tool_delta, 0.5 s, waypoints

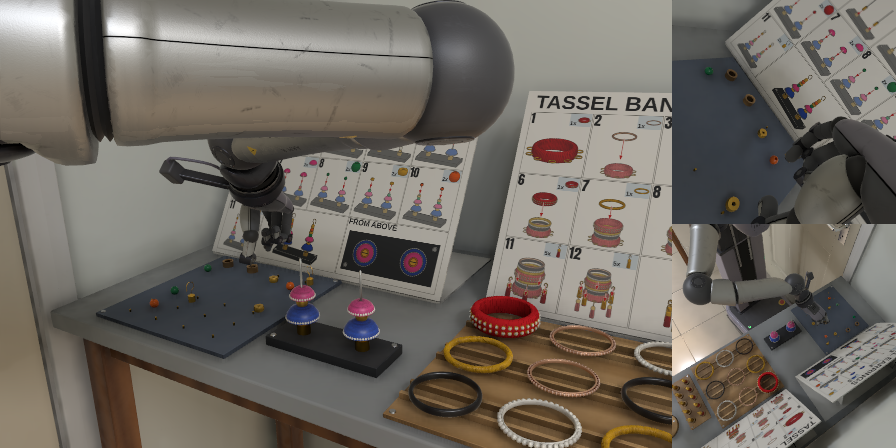R -107 267 734, -13 99 3, 31 1 95, 23, tips 14 14 90, 13 64 92, 5 36 62, -8 34 55. Base. Camera 1143, -1 29 96, 100 3 0

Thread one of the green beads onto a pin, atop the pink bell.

R632604567499500500499t499500500i500500500m500500500r500500499 B500500500
